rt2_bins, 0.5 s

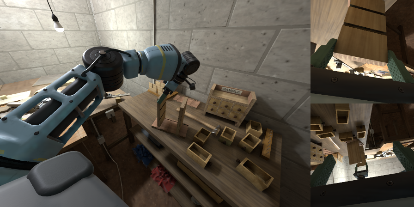R 471 -378 1098, 6 73 -68, -100 9 0, 110. L 625 255 1043, -5 47 -88, -99 -11 -1, 93. Base. Head 31 34. Camera 189 45 1330, 71 42 -57, 51 -86 0

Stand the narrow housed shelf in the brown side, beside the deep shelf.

0 128 128 128 128 128 128 0 130 129 119 129 129 130 63 128 128 128 128 128
